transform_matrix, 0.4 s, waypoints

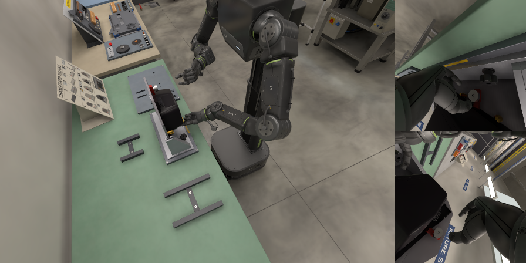R 403 42 1177, 100 0 0, 0 99 12, 26, tips 13 13 104, 12 66 105, 6 36 62, -8 34 55, -18 33 50. L 455 112 960, 100 0 8, -6 64 77, 26, tips 13 -13 104, 13 -66 105, 5 -37 61, -8 -34 54, -18 -34 48. Base. Camera 522 691 1701, -13 -56 -82, -92 38 -11
right matrix: 0.002 0.002 1.000 0.403 0.123 0.992 -0.003 0.042 -0.992 0.123 0.002 1.177; gripper: 0.026; thumb: 0.013 0.013 0.104; index: 0.012 0.066 0.105; middle: 0.006 0.036 0.062; ring: -0.008 0.034 0.055; little: -0.018 0.033 0.050
left matrix: 0.047 -0.059 0.997 0.455 0.771 0.637 0.001 0.112 -0.635 0.769 0.075 0.960; gripper: 0.026; thumb: 0.013 -0.013 0.104; index: 0.013 -0.066 0.105; middle: 0.005 -0.037 0.061; ring: -0.008 -0.034 0.054; little: -0.018 -0.034 0.048
base: 0.000 0.000 0.000

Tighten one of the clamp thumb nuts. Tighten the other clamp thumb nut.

right matrix: 0.002 0.003 1.000 0.403 0.123 0.992 -0.003 0.042 -0.992 0.123 0.002 1.177; thumb: 0.013 0.012 0.105; index: 0.013 0.067 0.105; little: -0.018 0.033 0.049
left matrix: 0.043 -0.068 0.997 0.376 0.812 0.583 0.004 0.113 -0.582 0.809 0.080 0.961; middle: 0.005 -0.037 0.062; ring: -0.008 -0.034 0.055
